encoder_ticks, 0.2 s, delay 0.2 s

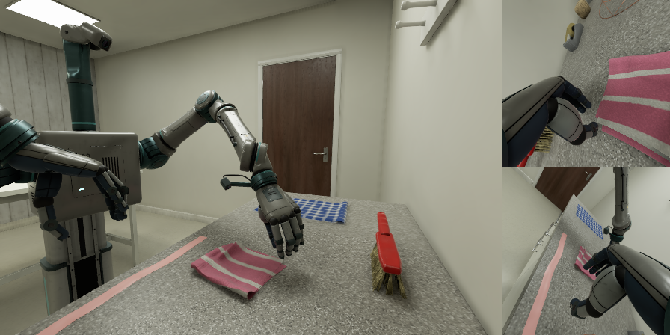R joints 78 71 121 115 94 84 113, 465 -152 1061, 15 11 -98, 11 99 13, 60, tips 15 10 122, 21 85 123, 4 85 123, -12 85 120, -28 86 105. L joints 133 24 27 90 -48 -23 3, 653 134 952, 13 15 -98, -79 61 -1, 28, tips 15 -26 122, 21 -69 123, 4 -69 123, -13 -70 119, -27 -71 108. Torso joints 779. Camera 878 -296 1193, -57 81 -13, 82 57 0
2935,2858,3426,3351,3114,3001,3335,60,15,10,122,21,85,123,4,85,123,-12,85,120,-28,86,105,3566,2316,2358,3072,1499,1782,2085,28,15,-26,122,21,-69,123,4,-69,123,-13,-70,119,-27,-71,108,779

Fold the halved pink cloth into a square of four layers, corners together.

2935,2857,3426,3351,3114,3001,3336,60,15,10,122,21,85,123,4,85,123,-12,85,120,-28,87,105,3559,2312,2344,3080,1487,1809,2084,28,15,-26,122,21,-69,124,4,-69,123,-13,-69,119,-27,-71,108,779
